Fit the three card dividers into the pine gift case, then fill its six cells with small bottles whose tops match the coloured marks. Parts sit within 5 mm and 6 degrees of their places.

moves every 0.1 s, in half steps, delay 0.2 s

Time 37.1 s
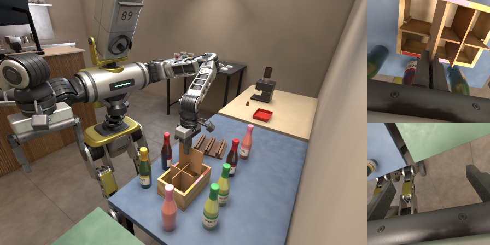C529 R422582348500600500431500428110e354546362 L507626411499600500439500421002e530550476

L500558500
L500554500
L500542500
L500528500
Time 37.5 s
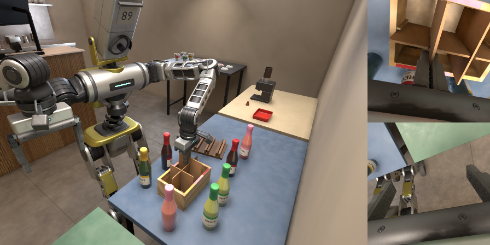C529 R422582348500600500431500428110e354546362 L507639411499600500439500421002e531557474

L500512500
hold
hold
L500502500500500500520
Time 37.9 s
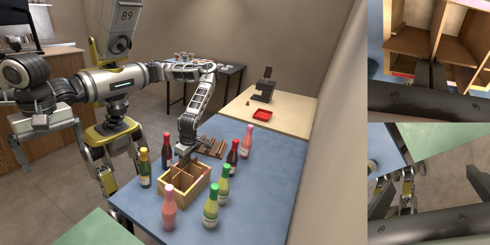C529 R422582348500600500431500427110e354546362 L507643411500600500439500421002e531560473

hold
hold
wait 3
L500498500
L500486500e499486501
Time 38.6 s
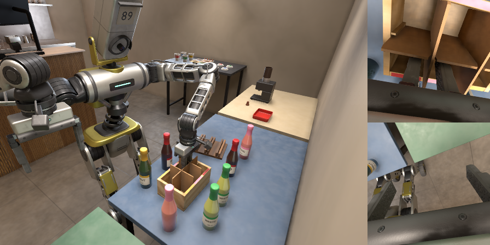C529 R422582348500600500431500427110e354546362 L507644411500600500439500421022e531560473

L501470501
L506446503
L516428510
L539430523
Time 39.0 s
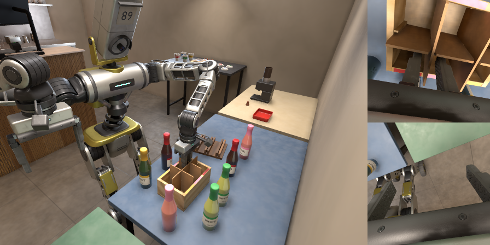C529 R422582348500600500431500428110e354546362 L507641411499600500439500421022e531558473

L563446538501500501511
L582462548
L589474552500500500517
L590478553
